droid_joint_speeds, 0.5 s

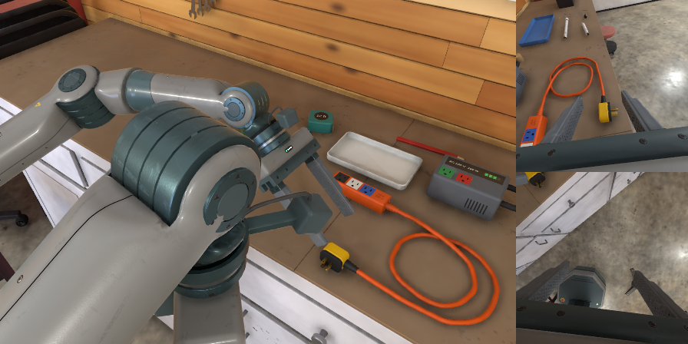R joints 127 14 -96 49 -64 115 -141, 667 -146 222, 0 0 -100, 0 -100 0, 128. L joints 114 27 -107 61 128 -48 -22, 872 110 104, 51 -57 -64, -75 -66 0, 77. Torso joints 461. Camera 688 -334 643, 9 74 -67, 99 -14 -2

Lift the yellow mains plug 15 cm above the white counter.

[0.00, 0.00, 0.00, 0.00, 0.00, 0.00, 0.00, 0.00, 0.04, 0.02, 0.03, 0.00, -0.01, -0.07, 0.01, 0.40, 0.000]
